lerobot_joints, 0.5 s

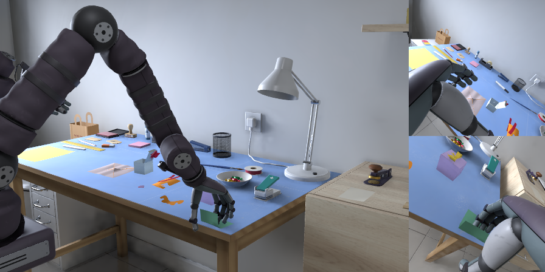R joints -6 32 -22 115 18 -8 -27, 576 -339 757, 1 1 -100, 99 -12 1, 56, tips 15 0 139, 21 72 141, 4 71 140, -12 83 136, -27 94 121. L joints -8 -13 -5 139 48 -21 7, 524 237 1029, 69 -51 -51, -60 -80 0, 114, tips 15 24 137, 21 -109 141, 4 -109 141, -13 -110 136, -28 -111 118. Torso joints 443. Camera -330 -1110 1270, 74 63 -22, 65 -76 -1
{"right_j1.pos": -6.3, "right_j2.pos": 32.4, "right_j3.pos": -22.2, "right_j4.pos": 115.0, "right_j5.pos": 18.1, "right_j6.pos": -7.5, "right_j7.pos": -27.1, "right_grip.pos": 49, "right_thumb_x.pos": 14.5, "right_thumb_y.pos": 0.3, "right_thumb_z.pos": 139.1, "right_index_x.pos": 20.7, "right_index_y.pos": 72.4, "right_index_z.pos": 140.6, "right_middle_x.pos": 4.1, "right_middle_y.pos": 71.1, "right_middle_z.pos": 140.3, "right_ring_x.pos": -12.5, "right_ring_y.pos": 83.0, "right_ring_z.pos": 136.0, "right_little_x.pos": -27.4, "right_little_y.pos": 94.5, "right_little_z.pos": 120.5, "left_j1.pos": -8.5, "left_j2.pos": -13.2, "left_j3.pos": -4.9, "left_j4.pos": 139.2, "left_j5.pos": 48.5, "left_j6.pos": -21.3, "left_j7.pos": 7.4, "left_grip.pos": 100, "left_thumb_x.pos": 15.0, "left_thumb_y.pos": 24.4, "left_thumb_z.pos": 137.4, "left_index_x.pos": 21.1, "left_index_y.pos": -109.3, "left_index_z.pos": 140.6, "left_middle_x.pos": 4.0, "left_middle_y.pos": -109.3, "left_middle_z.pos": 140.5, "left_ring_x.pos": -12.6, "left_ring_y.pos": -110.0, "left_ring_z.pos": 135.9, "left_little_x.pos": -28.0, "left_little_y.pos": -111.1, "left_little_z.pos": 118.1, "t1.pos": 442.7}

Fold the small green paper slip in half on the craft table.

{"right_j1.pos": -15.8, "right_j2.pos": 44.4, "right_j3.pos": -36.3, "right_j4.pos": 95.2, "right_j5.pos": 18.3, "right_j6.pos": 19.0, "right_j7.pos": -17.5, "right_grip.pos": 50, "right_thumb_x.pos": 14.5, "right_thumb_y.pos": 0.1, "right_thumb_z.pos": 139.1, "right_index_x.pos": 20.6, "right_index_y.pos": 72.7, "right_index_z.pos": 140.5, "right_middle_x.pos": 4.1, "right_middle_y.pos": 71.2, "right_middle_z.pos": 140.4, "right_ring_x.pos": -12.5, "right_ring_y.pos": 83.1, "right_ring_z.pos": 136.0, "right_little_x.pos": -27.4, "right_little_y.pos": 94.1, "right_little_z.pos": 120.5, "left_j1.pos": -8.5, "left_j2.pos": -13.3, "left_j3.pos": -4.9, "left_j4.pos": 139.3, "left_j5.pos": 48.5, "left_j6.pos": -21.3, "left_j7.pos": 7.4, "left_grip.pos": 100, "left_thumb_x.pos": 15.0, "left_thumb_y.pos": 24.4, "left_thumb_z.pos": 137.4, "left_index_x.pos": 21.1, "left_index_y.pos": -109.3, "left_index_z.pos": 140.6, "left_middle_x.pos": 4.0, "left_middle_y.pos": -109.3, "left_middle_z.pos": 140.5, "left_ring_x.pos": -12.6, "left_ring_y.pos": -110.0, "left_ring_z.pos": 135.9, "left_little_x.pos": -28.0, "left_little_y.pos": -111.1, "left_little_z.pos": 118.1, "t1.pos": 442.8}
